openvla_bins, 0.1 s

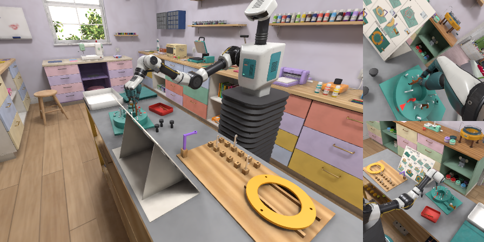R -254 -107 961, -5 91 41, -54 32 -78, 0, tips 15 40 125, 16 54 126, 7 44 67, -10 41 59, -22 41 54. Base. Camera 504, 1 -89 -46

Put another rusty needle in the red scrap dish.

132 117 130 130 128 131 0 128 128 128 128 128 128 128 128 128 128 128 128 128 128 128 128 128 128
